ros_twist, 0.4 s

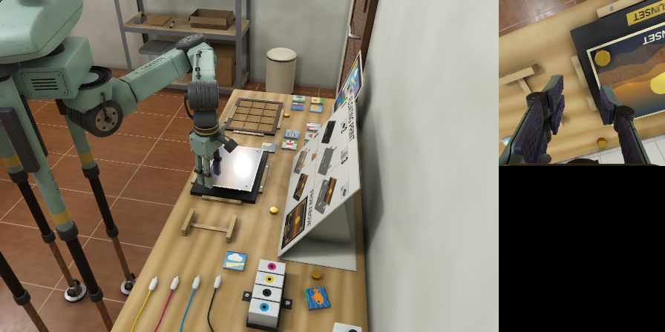R 533 -123 98, 1 2 -100, 59 81 2, 44. Base. Camera 562 -920 757, 7 78 -62, 100 -9 1

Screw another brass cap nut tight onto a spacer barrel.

twist: {linear: {x: 0.030, y: -0.134, z: 0.000}, angular: {x: 0.02, y: -0.06, z: 1.53}}
gripper: {position: 0.044}
cmd_vel: {linear: {x: 0.000, y: 0.000}, angular: {z: 0.000}}
